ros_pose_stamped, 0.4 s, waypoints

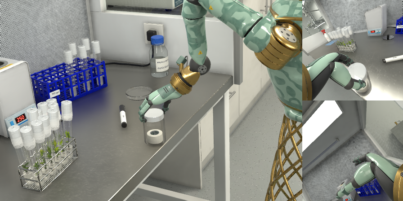R 412 -182 379, 37 93 2, 89 -37 27, 81, tips 13 -10 103, 18 89 104, 3 90 105. L 411 167 87, 38 -19 -91, -53 -84 -5, 52, tips 16 -6 104, 19 -71 105, 4 -71 104. Camera -230 1255 713, 46 -78 -42, -87 -48 -7
right_pose: {position: {x: 0.4119, y: -0.1820, z: 0.3793}, orientation: {x: -0.520, y: -0.467, z: -0.642, w: 0.315}}
right_gripper: {position: 0.0806}
right_thumb: {thumb_x: 0.0126, thumb_y: -0.0103, thumb_z: 0.1033}
right_index: {index_x: 0.0178, index_y: 0.0890, index_z: 0.1043}
right_middle: {middle_x: 0.0034, middle_y: 0.0896, middle_z: 0.1053}
left_pose: {position: {x: 0.4114, y: 0.1675, z: 0.0874}, orientation: {x: 0.936, y: -0.277, z: 0.212, w: 0.036}}
left_gripper: {position: 0.0518}
left_thumb: {thumb_x: 0.0163, thumb_y: -0.0064, thumb_z: 0.1044}
left_index: {index_x: 0.0194, index_y: -0.0708, index_z: 0.1053}
left_middle: {middle_x: 0.0044, middle_y: -0.0707, middle_z: 0.1043}

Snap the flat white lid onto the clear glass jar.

right_pose: {position: {x: 0.4171, y: -0.1812, z: 0.3779}, orientation: {x: -0.521, y: -0.467, z: -0.641, w: 0.315}}
left_pose: {position: {x: 0.4141, y: 0.1672, z: 0.0904}, orientation: {x: 0.938, y: -0.277, z: 0.204, w: 0.039}}
left_gripper: {position: 0.0370}
left_thumb: {thumb_x: 0.0153, thumb_y: -0.0364, thumb_z: 0.0994}
left_index: {index_x: 0.0173, index_y: -0.0513, index_z: 0.1023}
left_middle: {middle_x: 0.0042, middle_y: -0.0591, middle_z: 0.1029}
